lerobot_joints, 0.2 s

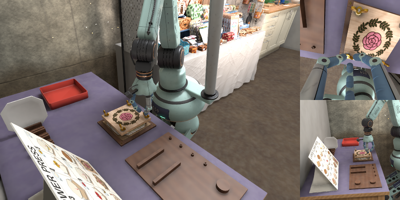R joints -29 -4 131 -8 43 141, 270 148 87, 1 0 -100, -29 -96 0, 20, tips 0 -18 146, 15 9 146, -15 9 146. Torso joints 149. Base. Camera 690 650 560, -56 -62 -54, -75 66 1
{"j1.pos": -28.7, "j2.pos": -4.4, "j3.pos": 131.1, "j4.pos": -8.4, "j5.pos": 43.2, "j6.pos": 141.4, "grip.pos": 14, "thumb_x.pos": 0.0, "thumb_y.pos": -17.8, "thumb_z.pos": 146.4, "index_x.pos": 15.4, "index_y.pos": 8.7, "index_z.pos": 146.1, "middle_x.pos": -15.5, "middle_y.pos": 8.7, "middle_z.pos": 146.1, "t1.pos": 149.5, "forward.pos": 0.0, "left.pos": 0.0, "turn_left.pos": 0.0}

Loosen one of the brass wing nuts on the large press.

{"j1.pos": -28.5, "j2.pos": -3.3, "j3.pos": 131.8, "j4.pos": -8.7, "j5.pos": 41.6, "j6.pos": 143.3, "grip.pos": 14, "thumb_x.pos": 0.0, "thumb_y.pos": -18.0, "thumb_z.pos": 146.2, "index_x.pos": 15.7, "index_y.pos": 8.9, "index_z.pos": 146.2, "middle_x.pos": -15.8, "middle_y.pos": 8.8, "middle_z.pos": 146.2, "t1.pos": 149.4, "forward.pos": -0.2, "left.pos": 0.1, "turn_left.pos": 0.0}
